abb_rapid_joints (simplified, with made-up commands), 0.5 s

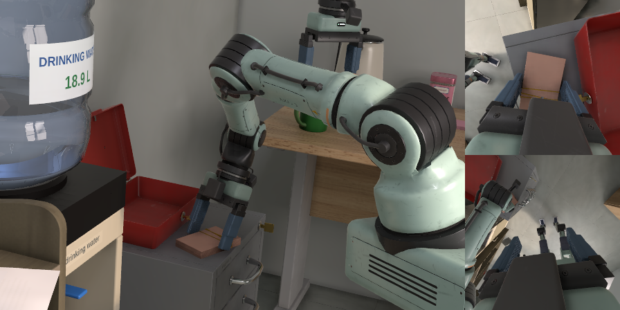R joints -52 33 -22 84 -10 70 35, 361 41 361, 0 0 -100, 0 -100 0, 94. L joints 19 67 29 76 -78 70 157, 421 236 21, -13 35 -93, 93 37 1, 80. Torso joints 287. Camera -888 867 660, 85 -43 -30, -43 -90 9
T_ROB_R: MoveAbsJ [-51.6,32.5,-22.0,83.6,-10.2,69.9,34.8], v10, fine, tool0;
T_ROB_R: g_MoveTo 94.0;
T_ROB_L: MoveAbsJ [18.7,66.8,29.1,76.3,-78.1,69.8,157.1], v10, fine, tool0;
T_ROB_L: g_MoveTo 80.3;
Set_torso [287.4];

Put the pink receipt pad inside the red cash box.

T_ROB_R: MoveAbsJ [-51.6,32.6,-22.0,83.5,-10.2,70.0,34.7], v10, fine, tool0;
T_ROB_L: MoveAbsJ [18.8,66.6,29.4,76.2,-77.8,70.2,156.6], v10, fine, tool0;
T_ROB_L: g_MoveTo 70.4;
